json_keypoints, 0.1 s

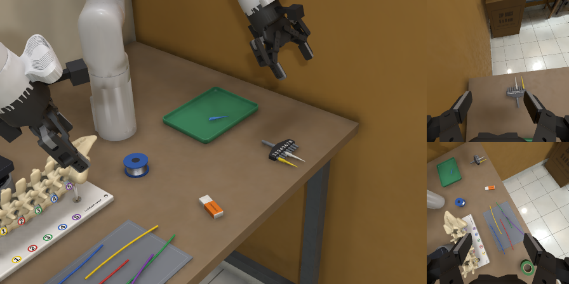R 356 -53 1106, 14 46 -87, 86 -50 -12, 85. L 429 517 998, 60 0 -80, -17 -98 -12, 85. Camera 965 -546 1640, -47 66 -58, 83 56 -3
{"right": {"points": [339.0, -109.2, 1210.5, 310.8, -27.3, 1112.2, 401.2, -79.6, 1099.1]}, "left": {"points": [356.7, 517.3, 1093.7, 420.0, 465.1, 991.4, 437.7, 568.3, 1004.1]}}

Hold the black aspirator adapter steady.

{"right": {"points": [339.0, -109.2, 1210.6, 310.8, -27.3, 1112.3, 401.3, -79.6, 1099.1]}, "left": {"points": [355.9, 496.4, 1055.6, 414.1, 440.9, 952.2, 428.8, 545.1, 958.2]}}
